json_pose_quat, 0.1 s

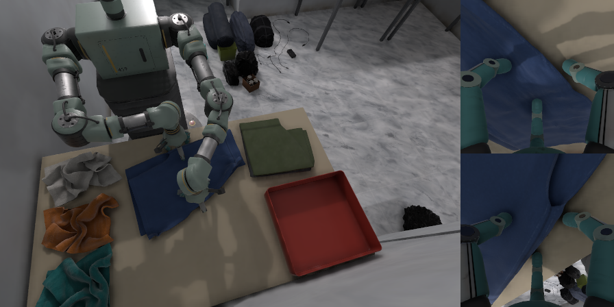R 406 101 16, 6 1 -100, -99 -16 -6, 79, tips 0 -48 147, 42 24 146, -41 24 146. L 632 135 17, -6 0 -100, 98 19 -6, 80, tips 0 48 147, 42 -24 146, -41 -24 146. Base. Camera 886 153 897, -41 16 -90, 27 96 5
{"right": {"position": [0.406, 0.101, 0.016], "rotation": [0.020, -0.761, 0.648, -0.019], "gripper": 0.079, "thumb": [0.000, -0.048, 0.147], "index": [0.042, 0.024, 0.146], "middle": [-0.041, 0.024, 0.146]}, "left": {"position": [0.632, 0.135, 0.017], "rotation": [0.021, -0.637, -0.771, 0.020], "gripper": 0.080, "thumb": [0.000, 0.048, 0.147], "index": [0.042, -0.024, 0.146], "middle": [-0.041, -0.024, 0.146]}, "base": [0.000, 0.000, 0.000]}

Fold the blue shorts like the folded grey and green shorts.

{"right": {"position": [0.407, 0.100, 0.012], "rotation": [0.019, -0.761, 0.648, -0.022], "gripper": 0.081, "index": [0.041, 0.025, 0.146], "middle": [-0.042, 0.024, 0.147]}, "left": {"position": [0.632, 0.136, 0.013], "rotation": [0.023, -0.636, -0.771, 0.019], "gripper": 0.081, "index": [0.041, -0.024, 0.147], "middle": [-0.043, -0.024, 0.147]}}
